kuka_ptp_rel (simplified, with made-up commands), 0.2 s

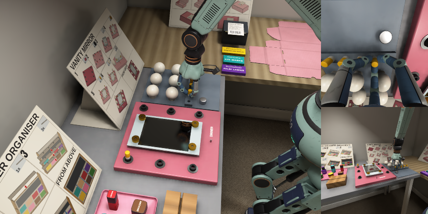R joints 15 38 107 4 27 -78, 446 -132 36, 0 -1 -100, 51 86 0, 13, tips 0 -14 147, 13 8 147, -12 7 147. Torso joints 277. Base. Camera 407 822 841, 12 -72 -68, -99 -17 1

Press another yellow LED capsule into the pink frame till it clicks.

PTP_REL {A1 -0.10, A2 -1.70, A3 0.45, A4 -0.20, A5 1.22, A6 0.31}
GRIP(0.0)
SET_thumb({thumb_x 0.0, thumb_y 9.1, thumb_z -4.7})
SET_index({index_x -10.7, index_y -6.2, index_z -7.3})
SET_middle({middle_x 10.6, middle_y -5.9, middle_z -7.4})
